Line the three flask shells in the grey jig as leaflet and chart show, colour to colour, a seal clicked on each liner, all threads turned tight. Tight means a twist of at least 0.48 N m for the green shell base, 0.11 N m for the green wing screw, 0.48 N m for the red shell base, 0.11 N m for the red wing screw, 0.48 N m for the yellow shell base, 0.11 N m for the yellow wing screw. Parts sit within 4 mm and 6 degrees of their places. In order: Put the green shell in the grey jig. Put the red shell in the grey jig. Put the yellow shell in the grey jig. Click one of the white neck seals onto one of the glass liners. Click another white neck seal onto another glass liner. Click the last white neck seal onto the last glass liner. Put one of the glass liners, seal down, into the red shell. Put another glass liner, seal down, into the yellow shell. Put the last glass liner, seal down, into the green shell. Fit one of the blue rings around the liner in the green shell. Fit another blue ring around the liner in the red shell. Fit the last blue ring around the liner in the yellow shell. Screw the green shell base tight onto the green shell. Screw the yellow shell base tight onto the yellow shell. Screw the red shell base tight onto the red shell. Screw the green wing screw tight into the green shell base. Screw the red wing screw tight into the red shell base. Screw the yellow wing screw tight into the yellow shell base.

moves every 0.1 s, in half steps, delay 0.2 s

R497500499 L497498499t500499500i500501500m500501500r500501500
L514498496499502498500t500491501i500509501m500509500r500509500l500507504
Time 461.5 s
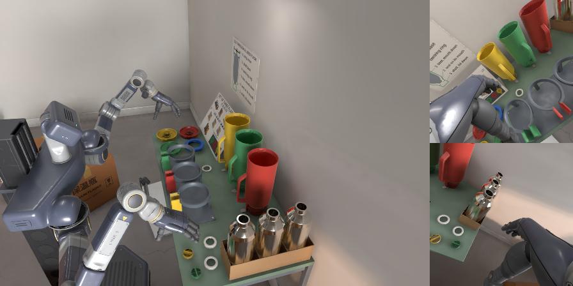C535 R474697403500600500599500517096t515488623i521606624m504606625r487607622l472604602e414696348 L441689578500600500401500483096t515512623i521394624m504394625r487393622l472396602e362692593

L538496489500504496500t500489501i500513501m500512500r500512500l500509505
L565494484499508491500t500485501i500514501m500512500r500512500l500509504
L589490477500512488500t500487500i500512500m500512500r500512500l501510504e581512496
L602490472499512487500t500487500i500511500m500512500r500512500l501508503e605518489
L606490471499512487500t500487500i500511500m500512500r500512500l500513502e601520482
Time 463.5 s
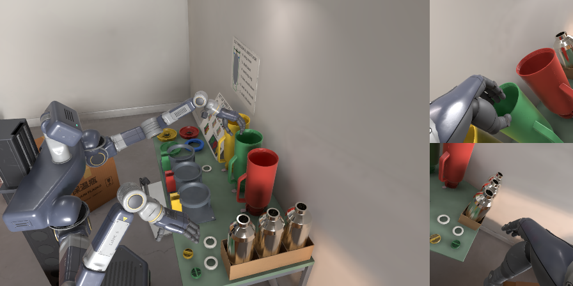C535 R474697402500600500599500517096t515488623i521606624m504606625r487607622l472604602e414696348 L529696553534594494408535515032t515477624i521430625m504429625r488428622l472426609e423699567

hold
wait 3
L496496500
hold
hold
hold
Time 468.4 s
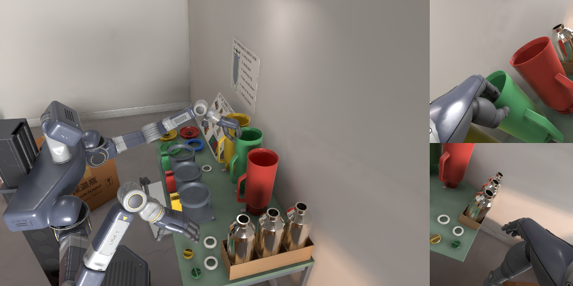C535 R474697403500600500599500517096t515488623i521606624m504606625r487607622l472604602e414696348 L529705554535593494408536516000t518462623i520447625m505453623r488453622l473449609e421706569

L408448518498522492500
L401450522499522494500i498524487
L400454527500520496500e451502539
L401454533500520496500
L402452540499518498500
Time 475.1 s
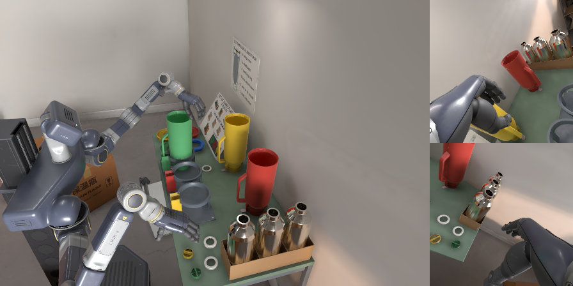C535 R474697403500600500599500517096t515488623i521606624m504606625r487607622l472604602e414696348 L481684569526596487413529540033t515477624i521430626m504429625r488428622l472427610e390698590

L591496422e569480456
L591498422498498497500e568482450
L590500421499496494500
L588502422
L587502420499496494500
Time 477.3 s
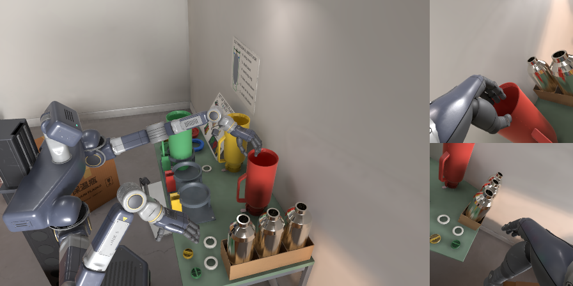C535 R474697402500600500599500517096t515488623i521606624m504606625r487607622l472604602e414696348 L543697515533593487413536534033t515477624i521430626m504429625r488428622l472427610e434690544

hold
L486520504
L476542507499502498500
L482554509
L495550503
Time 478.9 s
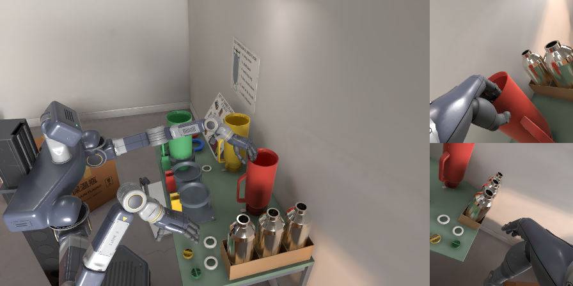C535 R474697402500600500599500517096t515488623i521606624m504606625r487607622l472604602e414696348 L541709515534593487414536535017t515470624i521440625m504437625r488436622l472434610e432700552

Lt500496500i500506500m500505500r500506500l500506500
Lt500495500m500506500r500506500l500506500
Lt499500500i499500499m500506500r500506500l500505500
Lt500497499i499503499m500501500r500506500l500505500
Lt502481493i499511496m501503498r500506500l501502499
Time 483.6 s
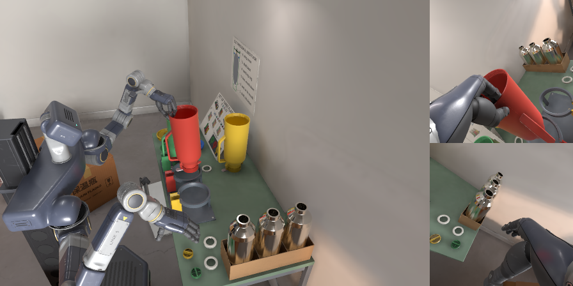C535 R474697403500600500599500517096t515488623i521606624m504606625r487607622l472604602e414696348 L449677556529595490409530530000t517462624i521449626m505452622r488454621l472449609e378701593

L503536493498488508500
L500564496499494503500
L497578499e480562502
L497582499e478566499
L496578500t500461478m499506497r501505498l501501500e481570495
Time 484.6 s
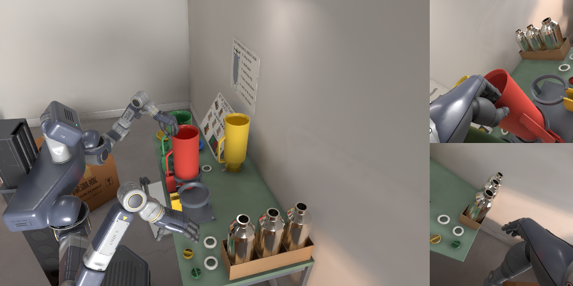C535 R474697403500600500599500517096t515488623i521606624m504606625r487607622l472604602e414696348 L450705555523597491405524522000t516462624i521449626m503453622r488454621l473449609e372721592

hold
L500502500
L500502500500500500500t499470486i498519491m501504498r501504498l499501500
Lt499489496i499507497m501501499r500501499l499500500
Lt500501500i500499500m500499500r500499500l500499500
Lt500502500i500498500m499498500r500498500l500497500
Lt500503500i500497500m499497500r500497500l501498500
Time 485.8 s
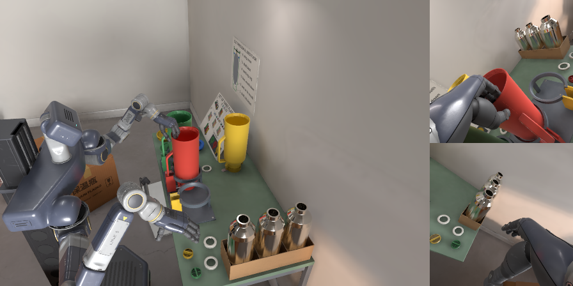C535 R474697403500600500599500517096t515488623i521606624m504606625r487607622l472604602e414696348 L450708555523597492405524522009t516468624i521442626m502446623r487446621l473442609e371723592

L499492498t499502500i500497500m501495501r500493500l500494500
L499460498t500503500i500496500m501495500r500493500l500494500
L501428502m501495500r500495500l500495500
L511422507500498500500t500502500m500497500
L521434511500496500500e521438504
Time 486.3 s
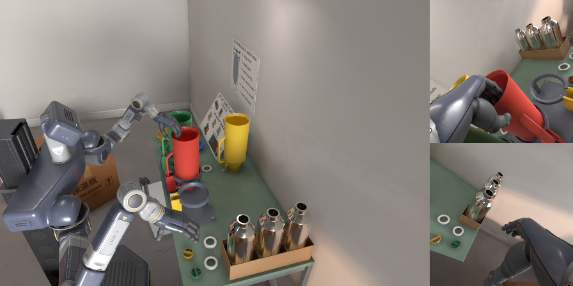C535 R474697403500600500599500517096t515488623i521606624m504606625r487607622l472604602e414696348 L450704555523597491405524522029t515475624i521431625m504432625r487431621l473429609e372720592

L516462507e513466502
L504488502501498497500e504490500
hold
hold
L497500499500500500500
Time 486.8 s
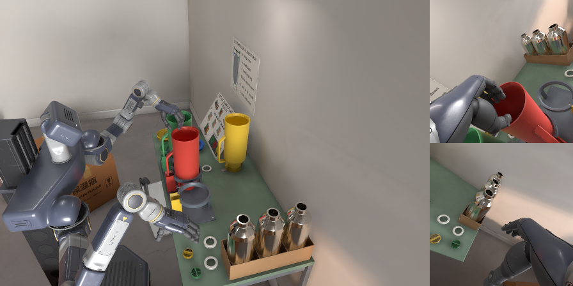C535 R474698402500600500599500517096t515488623i521606624m504606625r487607622l472604602e414696348 L454691557523597492405524520033t515477624i521429625m504429625r487429621l473427609e377708593

hold
L499502498
L499502498
hold
hold
hold
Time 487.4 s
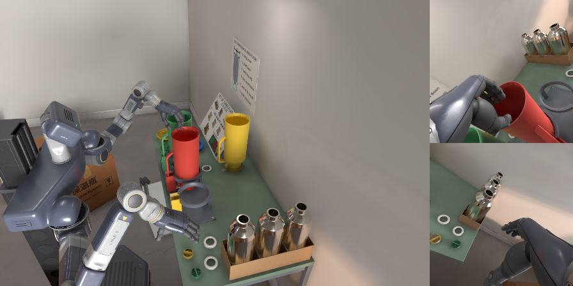C535 R474697402500600500599500517096t515488623i521606624m504606625r487607622l472604602e414696348 L454691557523597492405525520033t515477624i521429625m504429625r487429621l473427609e377708593

R497492499e500492500 L497492499e500492500
R497478499e500480500 L497480499e500480500
R497464499e503468501 L497466499e503468501
R497454499e504458502 L497454499e504458500
R500452500e504454502 L497450499e504452500
R498458501e501458502 L497456499e503458498
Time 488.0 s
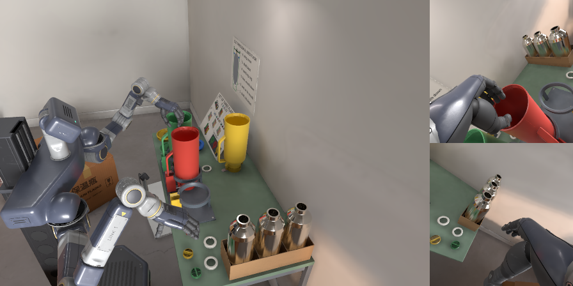C535 R474692402500600500599500517096t515488623i521606624m504606625r487607622l472604602e414692348 L453685557523597492405525520033t515477624i521429625m504429625r487429621l473427609e377704593

R497464499e500464500 L498462501e502464499
R497464499e500464500 L498462501e500464500
R497464499e500464500 L497464499e500464500
R497462499e503464501 L497464499e502464499
R497458499e503460501 L497460499e502460499
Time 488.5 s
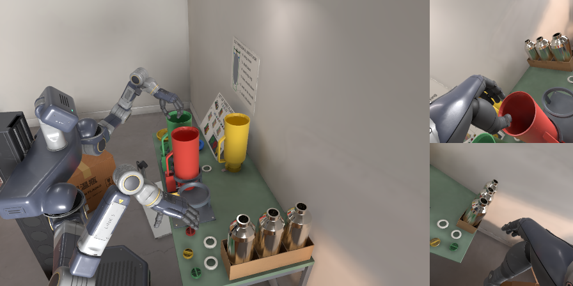C535 R474680403500600500599500517096t515488623i521606624m504606625r487607622l472604602e414680349 L453674557523597492405525520033t515477624i521429625m504429625r487429621l473427609e377693593

R498456501e500456500 L499454498e502456499
R499460498e500460500 L497458499e500458500
R499460498e503464501 L497460499e502462499
R497464499e500464500 L498464501e500464500
R497472499e499470498 L500472500e497472499
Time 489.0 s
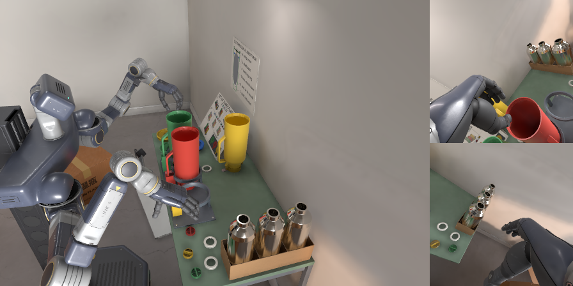C535 R474669402500600500599500517096t515488623i521606624m504606625r487607622l472604602e414669349 L453663557523597492405525520033t515477624i521429625m504429625r487429621l473427609e377682593

R497486499e499484498 L497486499e497484499
hold
hold
hold
hold
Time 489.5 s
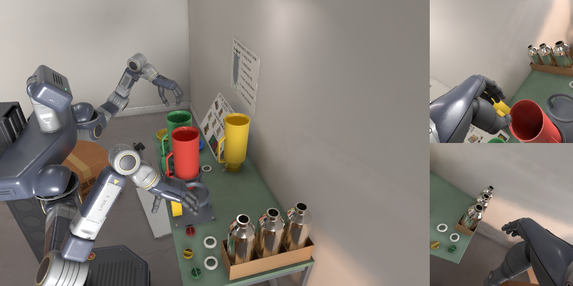C535 R474665402500600500599500517096t515488623i521606624m504606625r487607622l472604602e414663348 L453659557523597492405525520033t515477624i521429625m504429625r487429621l473427609e377676593

L521506511500498500500
L545514524499494498500
L568522536500490496500
L583528546501488495500e526512494
L590532549501488495500e534508491
L592534550501486495500e538510489
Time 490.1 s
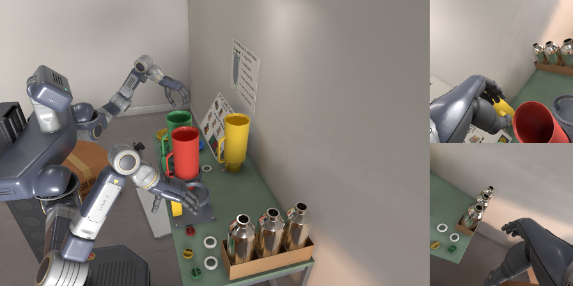C535 R474665402500600500599500517096t515488623i521606624m504606625r487607622l472604602e414663348 L463661562525597493405526516033t515477624i521429625m504429625r487429621l473427609e381678593

L592536550501486495500e541508487
L592536550501486495500e540508485
L590540549502486492500
L589542547502484492500
L589548547502484492500
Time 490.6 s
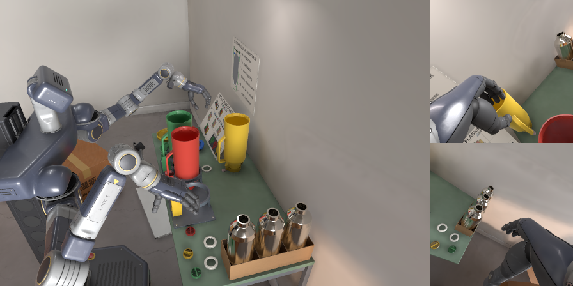C535 R474665403500600500599500517096t515488623i521606624m504606625r487607622l472604602e414663348 L489671575529596496404529504033t515477624i521429625m504429625r487429621l473427609e391680589

L585552545502486492500
L575562539503486493500e535518477
L562570533503488493500e528518481
L539566523502492496500
L519554512501494497500
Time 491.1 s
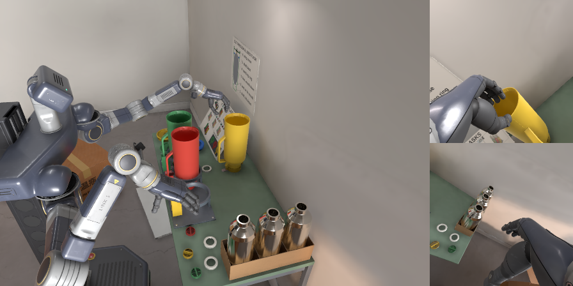C535 R474665402500600500599500517096t515488623i521606624m504606625r487607622l472604602e414663348 L513686588534594502406534492033t515477624i521429625m504429625r487429621l473427609e402684583

L508528505
hold
hold
hold
hold
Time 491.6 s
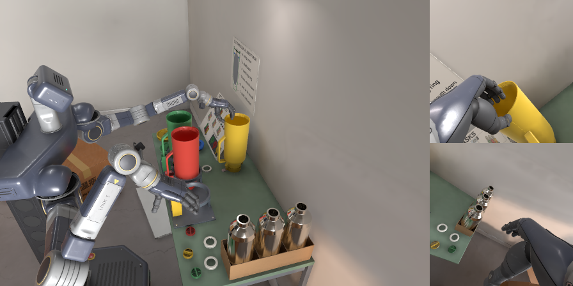C535 R474665402500600500599500517096t515488623i521606624m504606625r487607622l472604602e414663348 L519698591535593504407536488033t515477624i521429625m504429625r487429621l473427609e405688581

hold
hold
L497496499
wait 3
L497522502502500499500
L495544503
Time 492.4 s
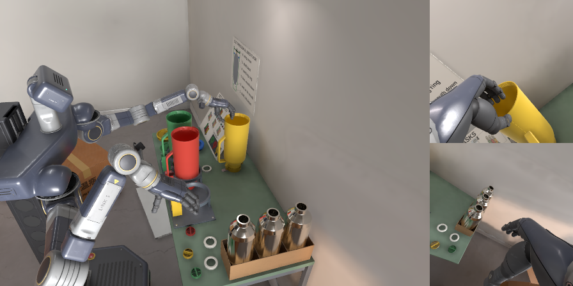C535 R474665402500600500599500517096t515488623i521606624m504606625r487607622l472604602e414663348 L519697591536593504407536488033t515477624i521429625m504429625r487429621l473427609e404688581

L497554502
L498548501
L497530499
hold
hold
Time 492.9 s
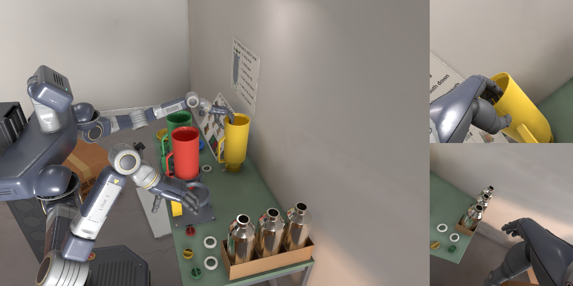C535 R474665403500600500599500517096t515488623i521606624m504606625r487607622l472604602e414663348 L519709592536593504407536488033t515477624i521429625m504429625r487429621l473427609e403695580

Lt500496500i500503500m500503500r500504500l500504500
Lt500495500i500504500m500504500r500505500l500505500
Lm500504500l500505500
Lt500496500i500503500m500504500r500505500l500505500
Lt500497500i500503500m500504500r500505500l500505500
Lt500497500i500504500m500504500r500505500l500505500
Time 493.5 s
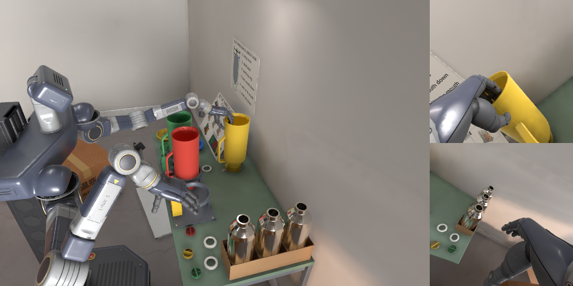C535 R474665402500600500599500517096t515488623i521606624m504606625r487607622l472604602e414663348 L519709591536593505407536489025t515473624i521432625m504433625r487433621l473431609e402696580

Lt500497500m500504500r500505500l500505500
Lt500497500i500504500m500504500r500505500l500505500
Lt500497500i500504500m500504500r500505500l500505500
Lt500496500m500504500r500505500l500505500
Li500504500m500504500r500505500l500505500
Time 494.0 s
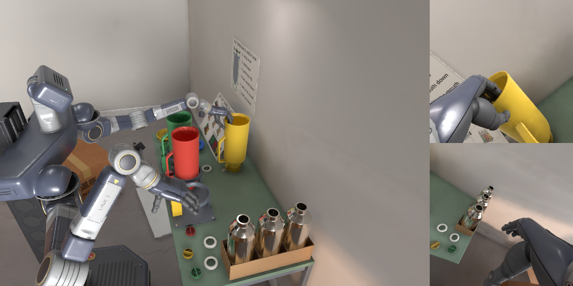C535 R474665402500600500599500517096t515488623i521606624m504606625r487607622l472604602e414663348 L519709591536593505407536489015t515468624i521437625m504439625r487441622l473439609e402696580

Lt499496500i500504500m500504500r500505500l500505500
Lt499496500i500504500m500505500r500504500l500504500
Lt499500500i500504500m500505500l500501500
Lt500501500i500499500m500505500
Lt501484494i500508497m500502498l500502499
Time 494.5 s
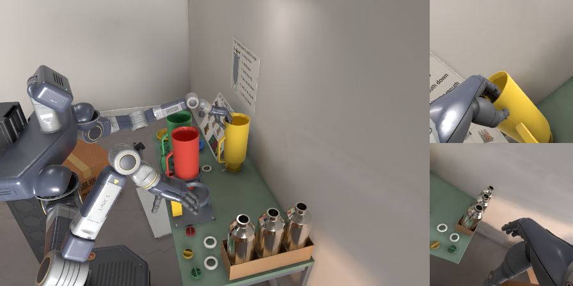C535 R474665402500600500599500517096t515488623i521606624m504606625r487607622l472604602e414663348 L519709591536593505407536489005t515464625i521443625m504445625r487448622l472445610e402696580

Lt504468485i499515493m501505496
Lt506458476i499522489m501508494l501503499
Lt505462478i498523489m501507496
Lt503467482m500506497l501503499
Lt501475488i500520492m500505498
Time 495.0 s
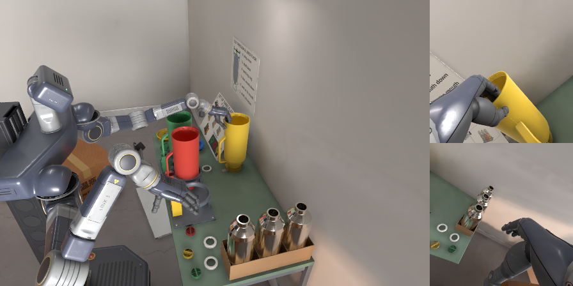C535 R474665403500600500599500517096t515488623i521606624m504606625r487607622l472604602e414663348 L519709592536593505407536489000t517459623i520443625m504450623r487449622l472446609e402696580

Lt500476488i498519492m500504498
Li498518492
L499492498t500475488
L499468498i502520492m500505498r500502500
L499442494e509466507
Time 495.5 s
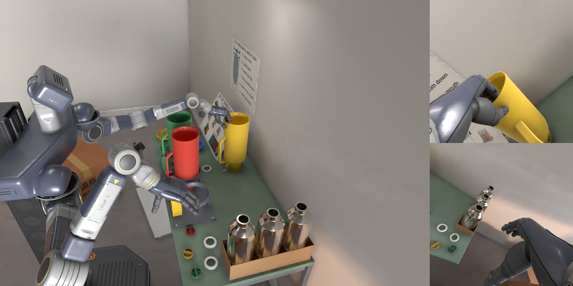C535 R474665402500600500599500517096t515488623i521606624m504606625r487607622l472604602e414663348 L519709591535593504407536489000t517458623i517444625m504450623r487449622l473448609e402695580

L493430469502502499500t499473487i500520491
L484434442502504499500t499468483i498521489m501506496l499502500
L476440421499506498500t500465480i499524488m501507496
L473444411499508498500t501464479i503525487m501508495
L472450407499508498500l499503499e502484503
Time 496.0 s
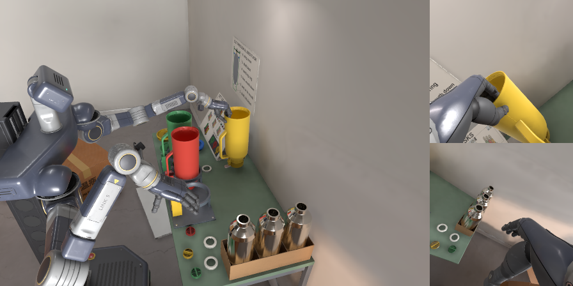C535 R474665403500600500599500517096t515488623i521606624m504606625r487607622l472604602e414663348 L518696585536593504407536490000t517458623i516444625m504451623r487451622l473448609e403689581

L470454406499506498500t499465479e504482502
L465456407499506498500e506488499
L462456404499506498500e510486497
L458460406498506497500e511486496
L455462408500506496500e511484496
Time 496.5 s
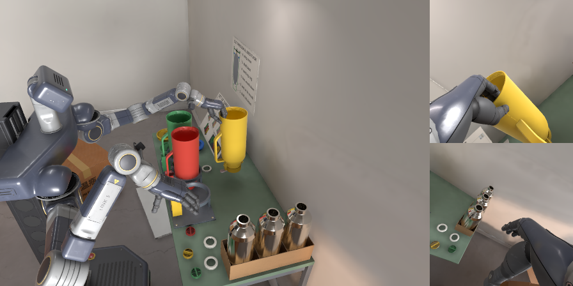C535 R474665402500600500599500517096t515488623i521606624m504606625r487607622l472604602e414663348 L510683560537593501407537496000t518458623i520444625m504451623r487451622l473448609e403686582

L448464410499506498500t498466480l499503499e513482495
L442468414500506500500e515478494
L433474419500506500500e511478496
L426480423e510480497
L419486430500504504500t497466480m501509495e510478497
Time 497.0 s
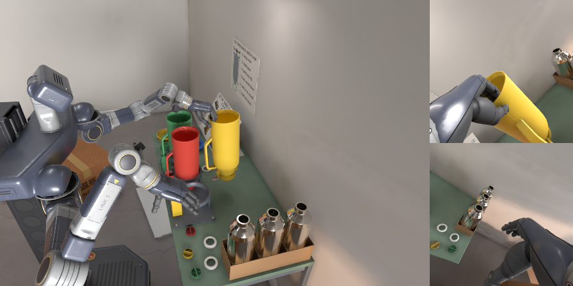C535 R474665402500600500599500517096t515488623i521606624m504606625r487607622l472604602e414663348 L497674535539592499408539500000t518458623i520444625m504451623r487451622l473448609e406681581

L414496435501504506500e508476498
L411510441502504508500
L413522447503504510500
L430524460502504508500t495466480
L447520473502502508500
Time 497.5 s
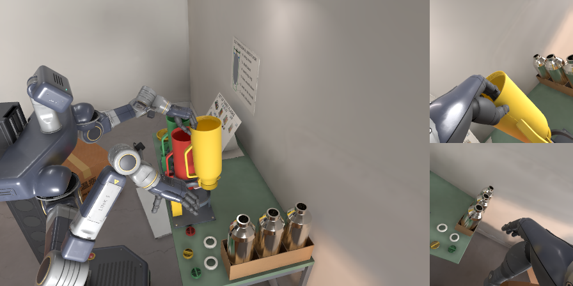C535 R474665402500600500599500517096t515488623i521606624m504606625r487607622l472604602e414663348 L475672516535594498406535504000t519458623i520444625m508451623r487451622l474449609e408676580

L471512487
hold
hold
hold
L495520499502502499500t494466480i499525487m497509494l500502500e493512504
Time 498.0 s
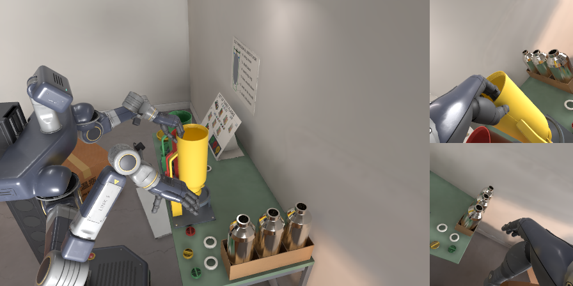C535 R474665402500600500599500517096t515488623i521606624m504606625r487607622l472604602e414663348 L463677509530595499405530505000t519458623i520444625m508451623r487451622l474449609e410675579

L493546497e486526508
L496562498502502499500e484540507
L497568499e481548507
L498570501e476550507
L496570500e474550506
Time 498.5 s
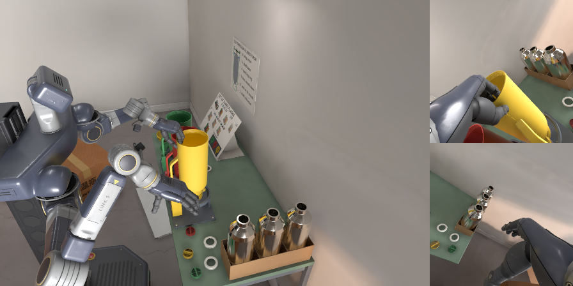C535 R474665402500600500599500517096t515488623i521606624m504606625r487607622l472604602e414663348 L463686509530595500405530507000t518458623i520444625m502451623r487451622l473448610e408680580

L496560500e478542502
L497548499t494466480i499526486m503508495e480534502
L498536501e484528500
L498526501e487520501
L498514501e492510502
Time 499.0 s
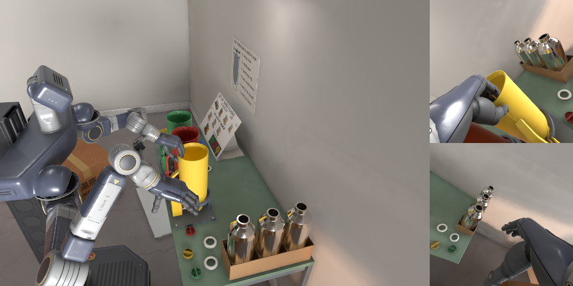C535 R474665402500600500599500517096t515488623i521606624m504606625r487607622l472604602e414663348 L463704509530595500405530507000t518458623i520444625m503451623r487451622l473448610e402692581

hold
hold
hold
hold
Rr500499500
Ri501500500m501500500r500480501l501492504
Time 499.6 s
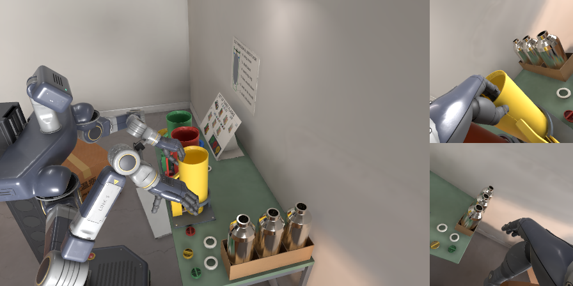C535 R474665402500600500599500517096t515488623i521606624m504606625r487607622l472604602e414663348 L463707509530595500405530507000t518458623i520444625m506451623r487451622l474448610e400694582

Ri502500500m502500500r501448487l503463506
Rr502437457l507439486
Ri502500500r502457447l506446461
Rr502485460l505472455
Rr501499486l501496473
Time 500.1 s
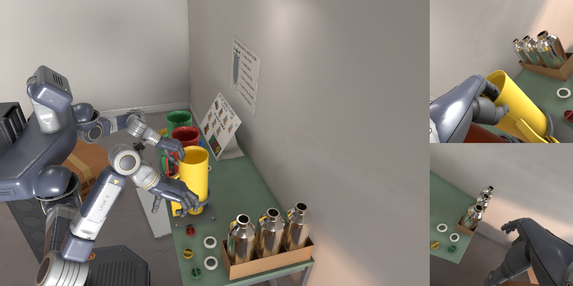C535 R474665402500600500599500517096t515488623i523605624m506606625r489545595l476552601e414663348 L463707509530595500405530507000t518458623i520444625m506451623r487451622l474448610e400694582

Rr500500498l500500491
Rr500500498 Lt498475488i499520491m499507496
Rl500500498 Lt497491497i500507498m500502499l500501500
Lt499501500i499499500m500499500r500499500l500499500
Rr500500498l500500498 Lt498501500i498498500m501497500r500497500l499498500
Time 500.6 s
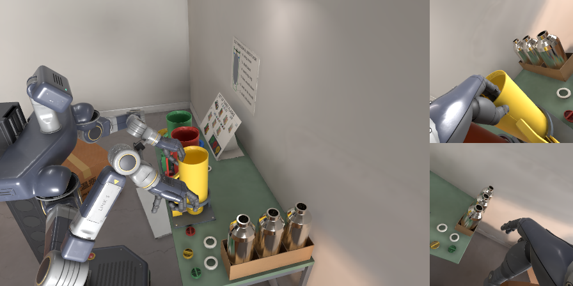C535 R474665402500600500599500517096t515488623i524605624m506606625r490540568l479538563e414663348 L463707509530595500405530507000t519459623i523444625m505451623r487451622l474448610e400694582

Rl500500498 Lt498503500i499497500m501497500r500496500l499497500
Lt499504500i500496500m501496500r500495500l499496500
Lt497512500i500490499m500488501r500487500l497484500
Lt497511500m499489501r500489500l498486500
Li500496500m499490502r500491500l500491499
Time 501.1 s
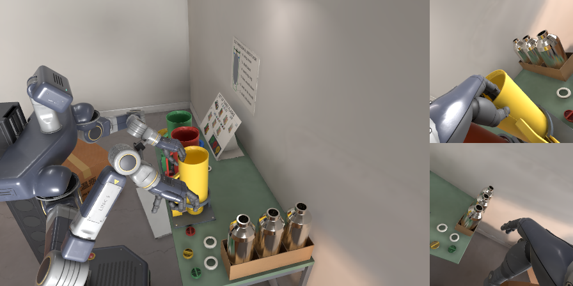C535 R474665402500600500599500517096t515488623i524605624m506606625r490540566l478539560e414663348 L463707509530595500405530507005t518463624i521439626m506446623r487446622l474444610e400694582

L497500499m498495501r500495500l500497499
L497496499t499504501i500498501m499494501r500493500l500496499
L498476501t500505501i500496500m499495500r500493500l499495500
L499452503m500496500l500496500
L498432501499502498500t500502500
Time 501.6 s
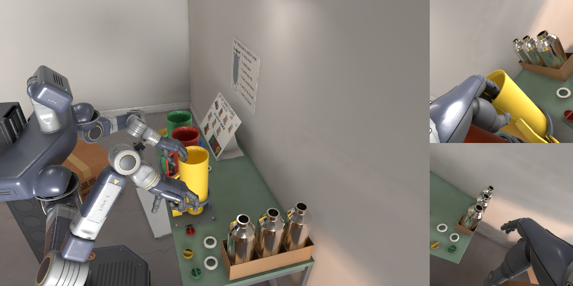C535 R474665402500600500599500517096t515488623i524605624m506606625r490540566l478539560e414663348 L463707509530595500405530507027t515474624i521432626m504432625r487432622l473429609e400694582

L500422500500504496500e521456499
L504430500499508491500e508464505
L507446500498510489500e497482507
L504470502498506492500
L501490502
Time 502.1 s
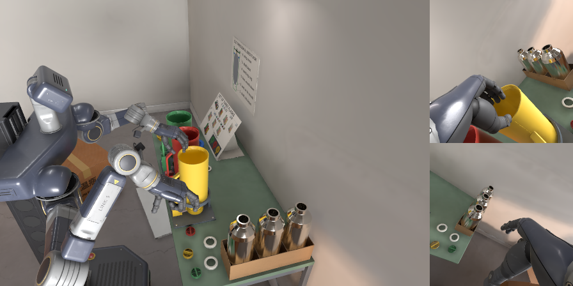C535 R474665402500600500599500517096t515488623i524605624m506606625r490540566l478539560e414663348 L464689509535594498407535511033t515477624i521429625m504429625r487428622l473427609e405685582

hold
hold
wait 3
L497502502
hold
hold
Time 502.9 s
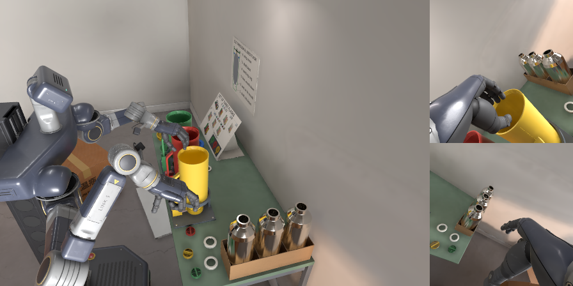C535 R474665402500600500599500517096t515488623i524605624m506606625r490540566l478539560e414663348 L465687509537593496408537512033t515477624i521429625m504429625r487428622l473427609e404685582

L497498499
hold
B502504502
B507514508
B513529516
B518541523
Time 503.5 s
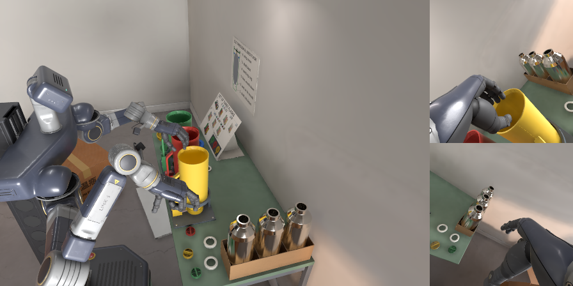C535 R474665403500600500598500517096t515488623i524605624m506606625r490540566l478539560e414663349 L464687510537593497408537512033t515477624i521429625m504429625r487428622l473427609e404685583

B521547527
B521547527
B518541523
B513530516
B507515509
